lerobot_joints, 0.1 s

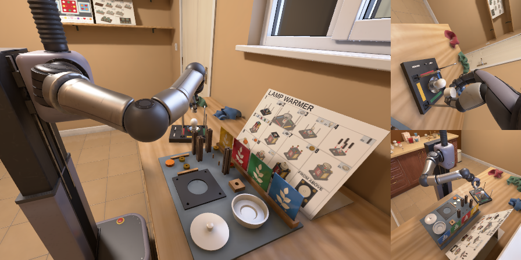R joints 77 52 109 108 -84 -59 -37, 492 -40 183, 25 4 -97, 8 99 6, 17, tips 13 24 104, 20 54 105, 5 54 105, -9 36 47. Torso joints 824. Base. Camera 232 -715 458, 33 82 -47, 93 -36 2
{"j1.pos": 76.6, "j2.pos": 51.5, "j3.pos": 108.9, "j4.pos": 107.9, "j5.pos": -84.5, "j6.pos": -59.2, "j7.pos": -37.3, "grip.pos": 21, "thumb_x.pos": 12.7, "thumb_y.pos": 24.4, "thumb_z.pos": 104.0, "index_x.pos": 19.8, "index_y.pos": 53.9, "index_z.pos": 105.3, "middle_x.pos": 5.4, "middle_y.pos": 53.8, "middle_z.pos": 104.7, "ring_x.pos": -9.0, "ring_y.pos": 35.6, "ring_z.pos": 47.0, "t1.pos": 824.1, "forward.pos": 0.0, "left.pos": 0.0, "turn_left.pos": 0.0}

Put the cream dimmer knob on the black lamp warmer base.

{"j1.pos": 78.1, "j2.pos": 44.8, "j3.pos": 103.9, "j4.pos": 117.4, "j5.pos": -102.1, "j6.pos": -56.1, "j7.pos": -10.2, "grip.pos": 2, "thumb_x.pos": 13.9, "thumb_y.pos": 36.0, "thumb_z.pos": 100.6, "index_x.pos": 19.3, "index_y.pos": 46.5, "index_z.pos": 103.1, "middle_x.pos": 5.2, "middle_y.pos": 48.1, "middle_z.pos": 102.6, "ring_x.pos": -9.1, "ring_y.pos": 35.7, "ring_z.pos": 46.9, "t1.pos": 823.7, "forward.pos": -0.1, "left.pos": 0.1, "turn_left.pos": 0.0}
